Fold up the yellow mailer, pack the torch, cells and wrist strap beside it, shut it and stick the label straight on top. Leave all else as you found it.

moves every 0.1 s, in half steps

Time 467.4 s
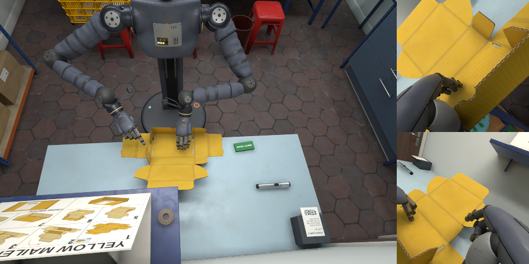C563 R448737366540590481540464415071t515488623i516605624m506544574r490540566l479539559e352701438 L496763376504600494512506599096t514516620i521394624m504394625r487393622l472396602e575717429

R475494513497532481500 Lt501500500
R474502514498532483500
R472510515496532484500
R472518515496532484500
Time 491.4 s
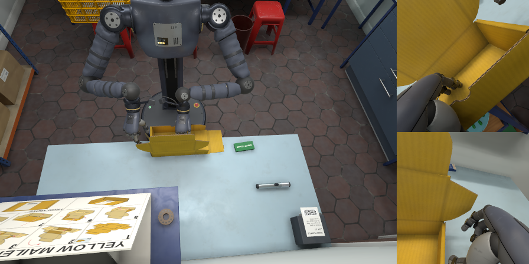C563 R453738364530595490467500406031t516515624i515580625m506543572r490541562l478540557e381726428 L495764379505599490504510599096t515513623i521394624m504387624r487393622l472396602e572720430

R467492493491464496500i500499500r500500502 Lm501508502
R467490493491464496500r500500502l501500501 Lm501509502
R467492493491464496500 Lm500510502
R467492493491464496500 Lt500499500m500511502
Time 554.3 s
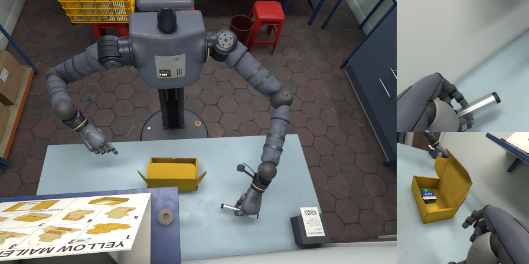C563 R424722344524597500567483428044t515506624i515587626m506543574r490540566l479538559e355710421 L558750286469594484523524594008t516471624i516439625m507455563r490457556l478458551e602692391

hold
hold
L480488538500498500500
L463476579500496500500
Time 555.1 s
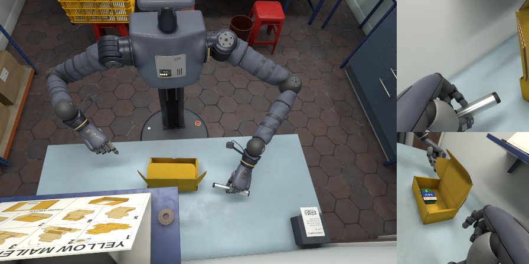C563 R425721344524597500568483428044t515506624i515587626m506543574r490540566l479538559e355710421 L548743310471594482519524595008t516471624i516439625m507455563r490457556l478458551e612687406

L456472587499494503500
L454474584499494503500
L449478575500496500500
L444482561502496499500
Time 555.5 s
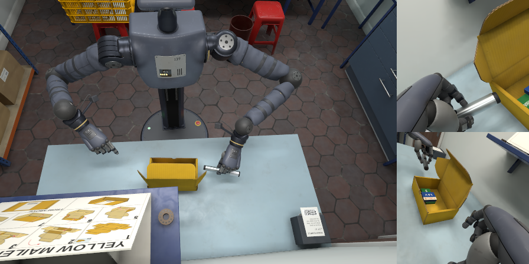C563 R425721344524597500568483428044t515506624i515587626m506543574r490540566l479538559e355710421 L538737328471593479514526596008t516471624i516439625m507455563r490457556l478458551e615689415

L439488544502496499500
L435490528500496500500
L431494514500494500500e472532452
L425498504500494500500e460536438
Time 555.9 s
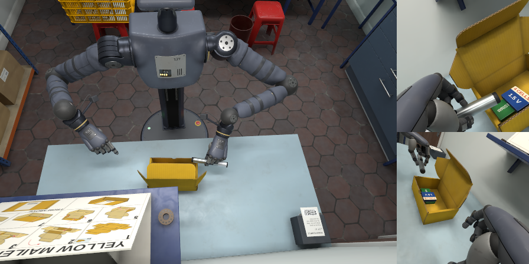C563 R425721344524597500568483428044t515506624i515587626m506543574r490540566l479538559e355710421 L526735335472594479511525596008t516471624i516439625m507455563r490457556l478458551e611695409

L418502487500496500500e445544427
L415506473500496500500e434546422
L412510463500496500500e425542422
L410510455500494500500e417536424
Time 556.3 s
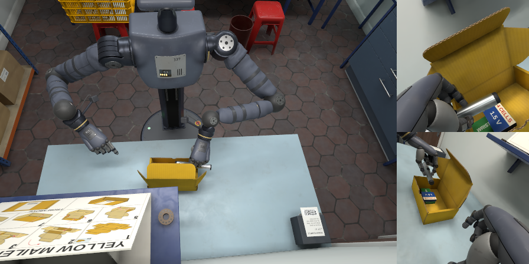C563 R425721344524597500568483428044t515506624i515587626m506543574r490540566l479538559e355710421 L505736330473593477507525597008t516471624i516439625m507455563r490457556l478458551e596705392

L412512454500494500500e411532432
L417518458498496501500e417528447
L432528466497496499500t504470487e431526464
L450540474e447524481
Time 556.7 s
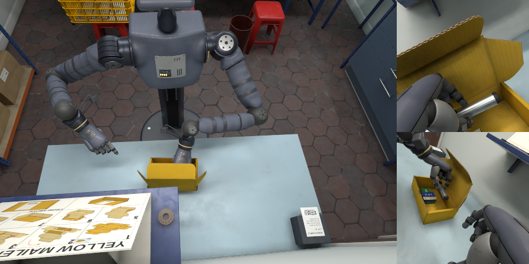C563 R425721344524597500568483428044t515506624i515587626m506543574r490540566l479538559e355710421 L487741320474593476503526597008t516471624i516439625m507455563r490457556l478458551e578711380

L472556486500498500500e468528499
L488564495e482530512
L497562499e491526516
L498552501e494520514
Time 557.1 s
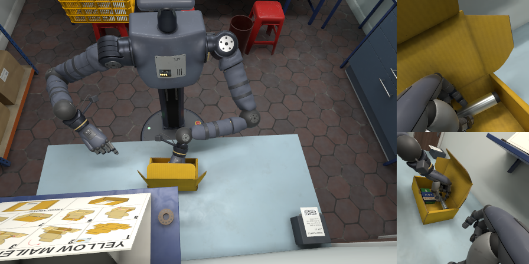C563 R425721344524597500568483428044t515506624i515587626m506543574r490540566l479538559e355710421 L483754318474594476502525597008t516471624i516439625m507455563r490457556l478458551e573717381

L501538502
L501526502
L500512500
hold
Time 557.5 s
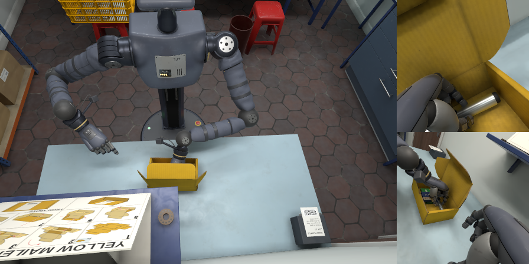C563 R425721344524597500568483428044t515506624i515587626m506543574r490540566l479538559e355710421 L483760318474593476502526597008t516471624i516439625m507455563r490457556l478458551e572719383

hold
Lt503477492i504525489
Lt501492498i501509497
Lt500501500i500499500
Lt500502500i499498500
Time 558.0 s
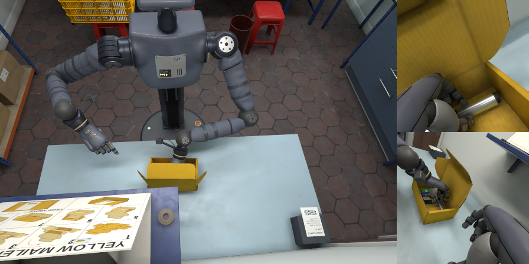C563 R425721344524597500568483428044t515506624i515587626m506543574r490540566l479538559e355710421 L483760318474593476502526597010t517472624i516439625m507455563r490457556l478458551e572719383

Lt500503500i500497500
Lt500503500i500497500
Lt499506500i499492500m500501505r500502504l500501504
Lt498507501i499494500m500501506r500501503l500501503
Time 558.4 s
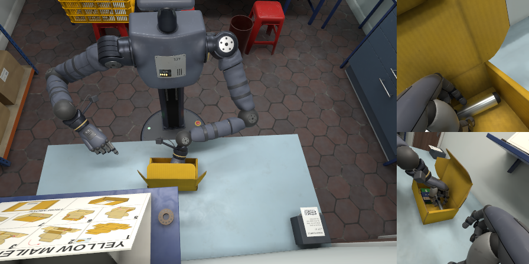C563 R425721344524597500568483428044t515506624i515587626m506543574r490540566l479538559e355710421 L483760318474593476502526597015t516475624i516433626m507456564r490458557l478459551e572719383

Lm500500506r500502506l501502505
Lt498506501m500500506r500500504l500500503
Lm499500505r500500504l500500503
L501504502m500501503r500500502l500500503
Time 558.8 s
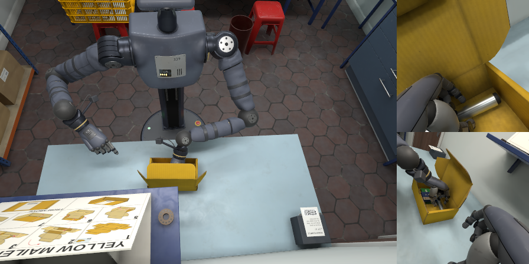C563 R425721344524597500568483428044t515506624i515587626m506543574r490540566l479538559e355710421 L483760318474593476502526597019t516477624i515429626m506456572r490459563l478460556e572719383

L501502502m500500502r500500502l500500502
L501486502t498505501r500500502l501500501
L501466502t498506501l501500501
L501446502t500499500r500501501
